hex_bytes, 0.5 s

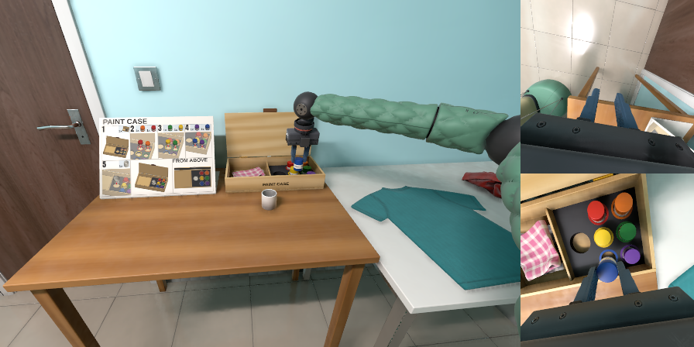R 151 326 764, -1 99 17, 100 0 9, 35. L -711 282 430, -1 100 0, -5 0 100, 29. Base. Camera 1244, 0 45 89, 100 0 0

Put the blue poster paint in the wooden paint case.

7BC8079CE800800800B7C800800800800800800BD8800800800
